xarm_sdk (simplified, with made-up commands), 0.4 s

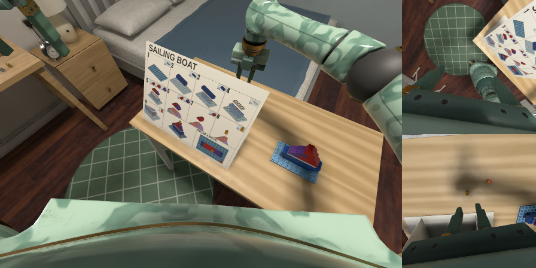R 598 -151 142, -2 -1 -100, -36 -93 1, 30. L 415 329 379, 0 0 -100, 0 -100 0, 110. Base. Camera 139 -20 561, 47 4 -88, 5 -100 -2
right.set_servo_cartesian([598.3, -151.2, 142.4, 179.3, 0.8, -20.9])
right.set_gripper_position(229)
left.set_servo_cartesian([414.9, 329.0, 379.4, -179.9, 0.0, 0.0])
left.set_gripper_position(850)
base.move(0.0, 0.0, 0.0)

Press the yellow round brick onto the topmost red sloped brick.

right.set_servo_cartesian([603.8, -147.4, 56.0, 179.9, 0.0, -28.9])
left.set_servo_cartesian([414.9, 329.0, 379.3, -180.0, 0.0, 0.1])
base.move(0.0, 0.1, 0.0)
